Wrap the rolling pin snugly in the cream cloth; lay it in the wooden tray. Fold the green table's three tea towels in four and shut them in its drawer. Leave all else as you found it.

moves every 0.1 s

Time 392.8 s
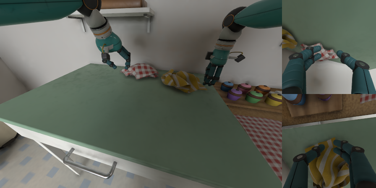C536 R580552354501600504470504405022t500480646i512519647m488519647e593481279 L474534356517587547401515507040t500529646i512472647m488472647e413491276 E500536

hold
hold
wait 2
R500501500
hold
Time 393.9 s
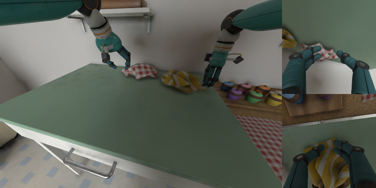C536 R580555354501600504470504405022t500480646i512519647m488519647e591482279 L474534356517587547401515507040t500529646i512472647m488472647e413491276 E500536

R499511500499500500500
R499508499
R499505500
R501503500
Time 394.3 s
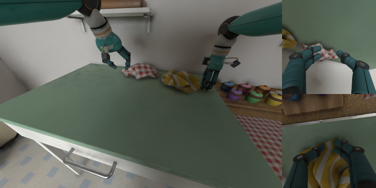C536 R579558354501600503470504405022t500480646i512519647m488519647e589484280 L474534356517587547401515507040t500529646i512472647m488472647e413491276 E500536

R500503500
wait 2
R500502500
R500503500i500500499
R500504500
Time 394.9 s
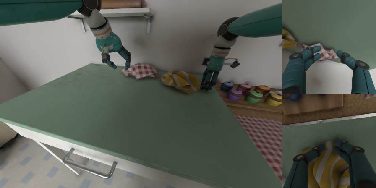C536 R579559354501600503470504405021t500480646i512519647m488518647e589484280 L474534356517587547401515507040t500529646i512472647m488472647e413491276 E500536

Rm500501500
R500504500
Ri500500501
hold
Rt500505500i500498501m500498501
Ri500496501m500497501
Rt500505500m500497501
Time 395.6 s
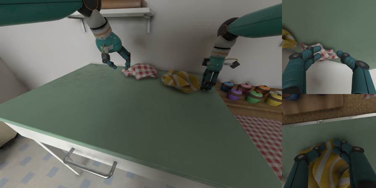C536 R579559354501600503470503405016t500484646i512517646m488516646e589485280 L474534356517587547401515507040t500529646i512472647m488472647e413491276 E500536

R501504501t500505500i500496501m500496501
Rt500505500i500496501m500496501
Rt500505500i500496500m500496500
Rt500506500i500495500m500495500
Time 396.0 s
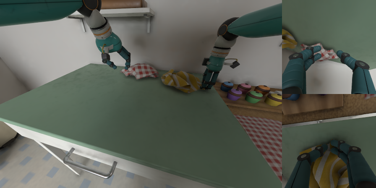C536 R579559354501600503470503405005t500489646i512512647m488511646e588485280 L474534356517587547401515507040t500529646i512472647m488472647e413491276 E500536

Rt500506500i500495500m500495500
Rt500506500
Rt500506499i500496500m500496500
Rt500501499i500499500m500495500
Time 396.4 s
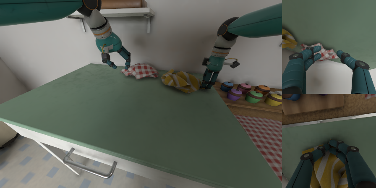C536 R579559355501600504470504405000t500493647i512509647m488507647e588484280 L474534356517587547401515507040t500529646i512472647m488472647e413491276 E500536

Rm500495500
Rm500494500
Rt500503499m500499500
Rt500512495i500493497m500494497
Rt500520490i500487494m500488493
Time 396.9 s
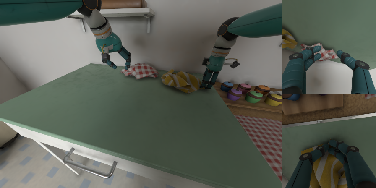C536 R579559354501600504470504405000t500492646i512509647m488504647e589484280 L474534356517587547401515507040t500529646i512472647m488472647e413491276 E500536

Rt500525486i500482492m500484491
Ri500483492
Rt500517490
hold
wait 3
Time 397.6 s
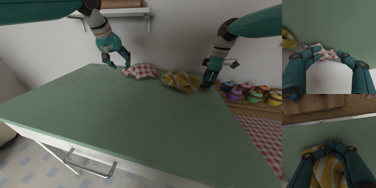C536 R579559354501600504470504405000t500499643i512502644m488502645e589485280 L474534356517587547401515507040t500529646i512472647m488472647e413491276 E500536

hold
R500499499
R500496499
R500493500
R500491500e505492500
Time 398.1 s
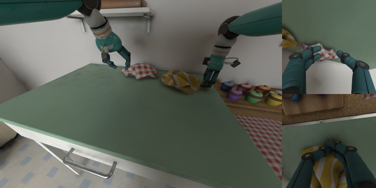C536 R579557354501600504470504405000t500499644i512502644m488502645e590484279 L474534356517587547401515507040t500529646i512472647m488472647e413491276 E500536

R500489497e509491498
R500488495e512492496
R500486495
R500488495
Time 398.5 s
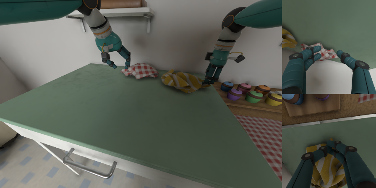C536 R579552352501600504470504405000t500499644i512502644m488502645e594480278 L474534356517587547401515507040t500529646i512472647m488472647e413491276 E500536

R500492497
hold
hold
hold
R500499499500501500500 L499500499
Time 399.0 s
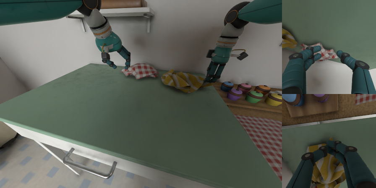C536 R579550352501600504470504405000t500499644i512502644m488502645e596479278 L474534356517587547401515507040t500529646i512472647m488472647e413491276 E500536

R498493497499506501500 L497497492
R496485495499511501500 L495495485
R493481493499512501500 L493495481
R494481492498513501500 L493496481
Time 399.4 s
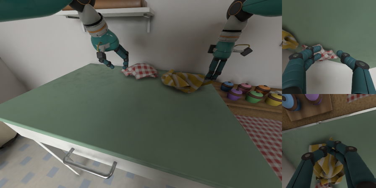C536 R578544350501600502458502409000t500499644i512502644m488502645e599476277 L473532350516587547401515507040t500529646i512472647m488472647e408491274 E500536

R494482493498513501500 L493497481
R494482494499513501500 L494497482
R492483493500514502500 L496498485
R490485493501514504500 L498499489
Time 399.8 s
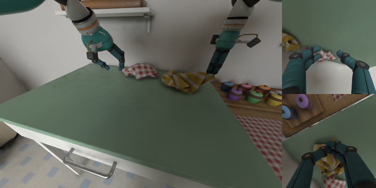C536 R575536346499600501440500420000t500501643i512501644m488501645e602473276 L470531343516587547401515507040t500529646i512472647m488472647e402491271 E500536

R490486493501515504500 L499499491
R490486493501515504500m500486493 L499498491
R490485493501515504500 L499498490
R490485493501515505500t500512493i500492497m500489495e509492494 L500498490
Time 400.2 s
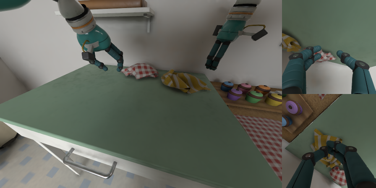C536 R570530343494600504423498436000t500501643i512501644m488501645e606471273 L470530338516587547401515507040t500529646i512472647m488472647e400491269 E500536

R490485493501515505500t500511493 L500499491
R489485493502514504500t500510494i500493497m500490495 L499498491
R489486493502514504500t500505497i500497498m500494497 L499499490
R490485493501515504500t500500499i500501500m500498499 L499498491
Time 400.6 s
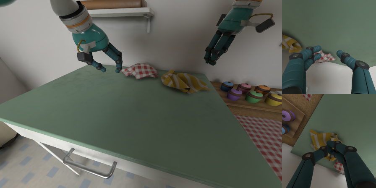C536 R565523340489599509411494454000t500500643i512502644m488501645e610468270 L469529334516587547401515507040t500529646i512472647m488472647e398491268 E500536

R490485493501515504500t500496501i500504502m500502501 L499498491
R490486493501514504500i500504502 L500498491
R494492496501509503500 L500499494
R498498499t500498500
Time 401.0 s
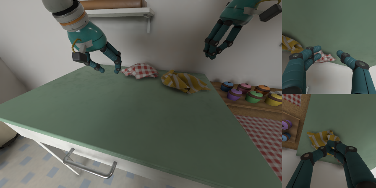C536 R562517338486598513404490472000t500498643i512503645m488502646e613466268 L469528331516587547401515507040t500529646i512472647m488472647e397491267 E500536

Ri500504501
R500500500t500498500m500502500
R501501500500498500500
R504506502500493499500
